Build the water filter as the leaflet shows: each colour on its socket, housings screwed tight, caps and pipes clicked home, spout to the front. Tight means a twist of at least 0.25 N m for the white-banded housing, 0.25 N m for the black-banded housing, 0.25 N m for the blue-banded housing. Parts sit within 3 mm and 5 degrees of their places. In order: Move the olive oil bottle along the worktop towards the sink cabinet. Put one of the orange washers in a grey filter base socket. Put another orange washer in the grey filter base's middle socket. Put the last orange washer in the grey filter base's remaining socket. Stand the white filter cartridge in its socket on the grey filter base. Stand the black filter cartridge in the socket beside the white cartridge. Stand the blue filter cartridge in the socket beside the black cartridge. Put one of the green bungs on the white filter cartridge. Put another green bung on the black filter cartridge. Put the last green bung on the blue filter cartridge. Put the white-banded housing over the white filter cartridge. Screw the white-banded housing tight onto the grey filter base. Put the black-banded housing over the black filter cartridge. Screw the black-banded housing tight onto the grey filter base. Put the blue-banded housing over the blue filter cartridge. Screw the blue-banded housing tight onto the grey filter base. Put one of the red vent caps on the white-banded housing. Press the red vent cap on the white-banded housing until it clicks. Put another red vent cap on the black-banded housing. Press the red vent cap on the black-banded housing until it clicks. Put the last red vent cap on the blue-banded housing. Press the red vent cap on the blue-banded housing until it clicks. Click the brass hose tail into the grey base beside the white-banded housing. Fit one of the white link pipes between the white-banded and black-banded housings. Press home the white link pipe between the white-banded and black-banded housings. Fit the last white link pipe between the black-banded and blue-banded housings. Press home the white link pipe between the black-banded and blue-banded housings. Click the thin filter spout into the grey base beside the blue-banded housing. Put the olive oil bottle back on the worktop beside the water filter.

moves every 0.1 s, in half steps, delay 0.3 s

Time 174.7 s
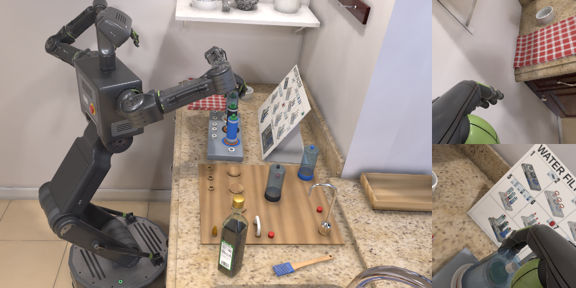C534 R542709663500600500600500500052t515513625i524579626m507580625r490541557l479541552e521651586 L412686730501600499416500446096t515512623i521394624m504394625r487393622l472396602e334687716

R501492494500602500500m500490498r500502499e467520585
R501494494500590500500e464516575
R501492494500570498500e467510559
R499492494500540498500t504522497i499493499e480506534
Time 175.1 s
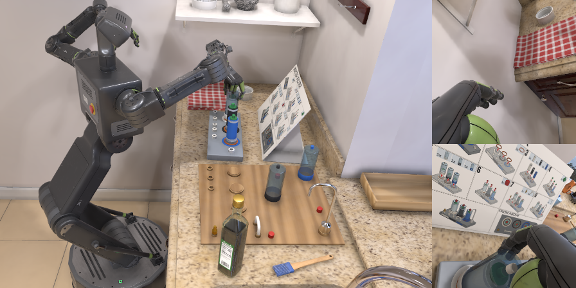C534 R542709663500600500572500430052t514512625i524579626m507580626r490542556l478542551e515653605 L412686730501600499416500446096t515512623i521394624m504394625r487393622l472396602e334687716

R499492494500516500500
hold
R500494496
hold
